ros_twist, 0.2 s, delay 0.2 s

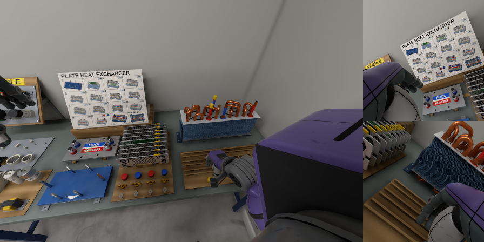R 261 -266 85, 1 0 -100, 96 -27 0, 29, tips 15 25 125, 24 69 126, 6 69 125, -10 40 66. L 408 168 444, 0 0 -100, -100 0 0, 96, tips 15 12 123, 21 -106 124, 4 -106 125, -13 -107 122. Base. Head -27 44. Camera 102 -37 609, 64 -33 -70, -46 -89 0

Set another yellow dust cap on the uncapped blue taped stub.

right_twist: {linear: {x: -0.006, y: 0.000, z: -0.045}, angular: {x: 0.00, y: 0.00, z: 0.00}}
right_gripper: {position: 0.029}
right_thumb: {thumb_x: 0.000, thumb_y: 0.000, thumb_z: 0.000}
right_index: {index_x: 0.000, index_y: 0.000, index_z: 0.000}
right_middle: {middle_x: 0.000, middle_y: 0.000, middle_z: 0.000}
right_ring: {ring_x: 0.000, ring_y: 0.000, ring_z: 0.000}
left_twist: {linear: {x: 0.000, y: 0.000, z: 0.000}, angular: {x: 0.00, y: 0.00, z: 0.00}}
left_gripper: {position: 0.096}
left_thumb: {thumb_x: 0.000, thumb_y: 0.000, thumb_z: 0.000}
left_index: {index_x: 0.000, index_y: 0.000, index_z: 0.000}
left_middle: {middle_x: 0.000, middle_y: 0.000, middle_z: 0.000}
left_ring: {ring_x: 0.000, ring_y: 0.000, ring_z: 0.000}
cmd_vel: {linear: {x: 0.000, y: 0.000}, angular: {z: 0.00}}
head: {pan: 0.00, tilt: 0.00}
